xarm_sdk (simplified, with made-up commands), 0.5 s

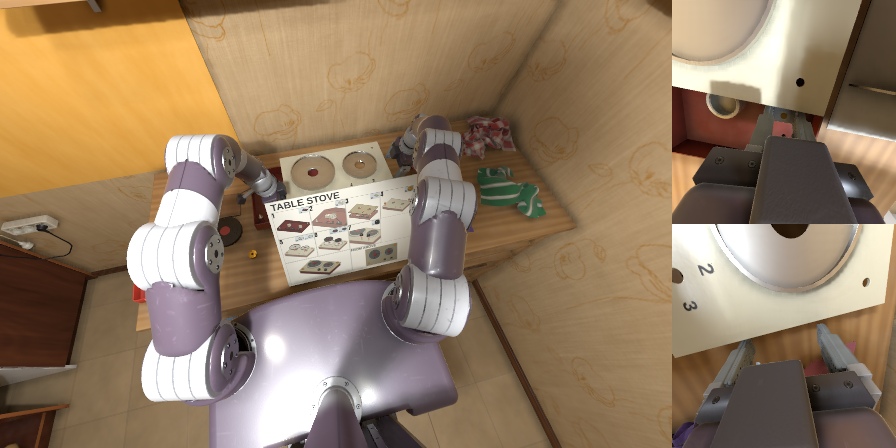R 599 -383 59, 18 16 -97, 98 -3 17, 90. L 527 52 60, 9 -21 -97, -100 0 -9, 29. Base. Camera 7 -17 827, 46 -11 -88, -23 -97 0
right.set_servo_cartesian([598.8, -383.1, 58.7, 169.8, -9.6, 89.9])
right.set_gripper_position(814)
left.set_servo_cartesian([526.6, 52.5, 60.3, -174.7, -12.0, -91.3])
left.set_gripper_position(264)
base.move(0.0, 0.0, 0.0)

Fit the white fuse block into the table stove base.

right.set_servo_cartesian([598.6, -382.9, 58.9, 169.8, -9.6, 89.9])
left.set_servo_cartesian([524.5, 52.0, 52.4, -168.1, -17.9, -93.1])
left.set_gripper_position(172)
base.move(0.1, 0.1, 0.0)
